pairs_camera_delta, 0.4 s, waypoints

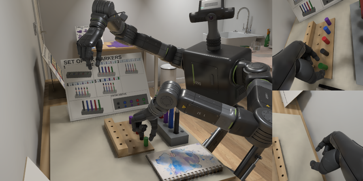R -159 -97 900, 1 94 35, -46 31 -83, 17, tips 15 25 124, 15 69 126, 6 44 74, -10 40 66, -21 39 60. L 36 170 897, 1 94 35, 76 21 -61, 16, tips 15 -25 124, 15 -69 126, 6 -43 74, -10 -40 66, -22 -39 59. Base. Camera 536, -2 -94 -35

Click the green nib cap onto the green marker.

R: position x=+0 y=+0 z=+0 grip=+1 thumb thumb_x=+0 thumb_y=-1 thumb_z=+0 index index_x=+0 index_y=+0 index_z=+0 middle middle_x=+0 middle_y=+0 middle_z=+0 ring ring_x=+0 ring_y=+0 ring_z=+0 little little_x=+0 little_y=+0 little_z=+0 | L: position x=+1 y=+11 z=+4 rotation rx=-0.1 ry=+0.2 rz=+0.3 grip=-16 thumb thumb_x=+0 thumb_y=-8 thumb_z=+0 index index_x=+1 index_y=+12 index_z=+0 middle middle_x=+0 middle_y=+0 middle_z=+0 ring ring_x=+0 ring_y=+0 ring_z=+0 little little_x=+1 little_y=-1 little_z=-1 | base forward=+0 left=+0 turn_left=+0.0
